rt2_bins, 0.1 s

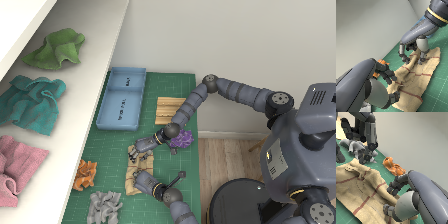R 677 -88 808, 39 21 -90, 84 32 44, 28, tips 15 25 124, 24 68 125, 7 68 125, -10 41 66, -21 40 60. L 640 32 840, 32 -26 -91, -76 51 -41, 23, tips 15 -28 124, 24 -66 125, 6 -66 125, -10 -40 66, -22 -39 60. Base. Camera 513 447 1840, 3 -63 -78, -100 -4 0

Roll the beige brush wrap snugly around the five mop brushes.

0 128 128 128 128 128 128 183 128 128 128 128 128 128 128 129 129 128 128 128 128 128 128 128 128 128 128 128 128 192 128 128 128 128 128 128 128 128 128 128 128 128 128 128 128 128 128 128
